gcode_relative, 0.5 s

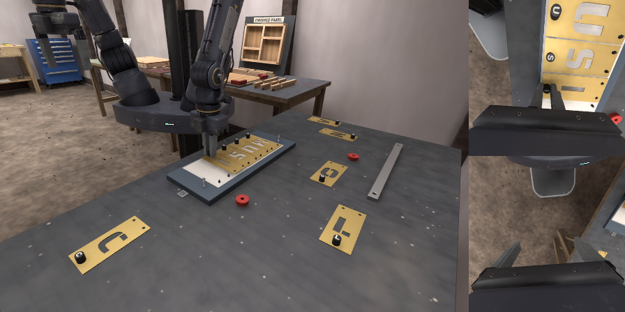R 382 -98 279, 0 0 -100, 0 100 0, 110. L 328 281 37, 2 0 -100, 41 91 1, 14. Base. Camera 920 524 372, -84 -24 -48, -27 96 0

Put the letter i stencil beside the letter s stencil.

T2 G91 G1 X-0.5 Y0.4 Z-4.4 A-0.1 B0.2 C0.0 S23.9
